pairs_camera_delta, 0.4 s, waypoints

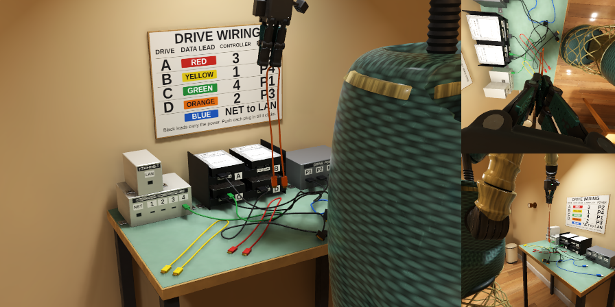R 90 -219 1277, -10 96 27, 22 29 -93, 3. Base. Camera 619, -3 -95 -30

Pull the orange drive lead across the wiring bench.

position x=-148 y=+13 z=-21 rotation rx=-1.0 ry=-15.6 rz=-4.9 grip=-3 | base forward=+0 left=+0 turn_left=+0.0
